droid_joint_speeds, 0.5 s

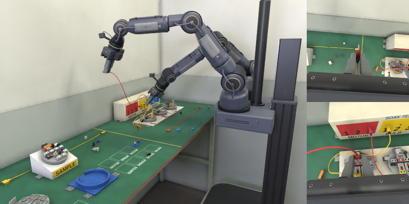R joints -68 78 -43 76 -5 23 57, 566 161 123, 64 -1 -77, -1 -100 0, 18. L joints 8 32 -22 54 7 63 -31, 621 463 347, 46 -1 -89, -1 -100 0, 9. Torso joints 535. Base. Camera -165 1402 483, 47 -85 -24, -87 -49 -1

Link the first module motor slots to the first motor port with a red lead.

[0.03, 0.22, 0.00, -0.06, 0.04, -0.11, 0.10, 1.00, 0.01, 0.01, 0.00, -0.02, 0.00, 0.01, 0.00, 1.00, 0.000, 0.000, 0.000, 0.000]
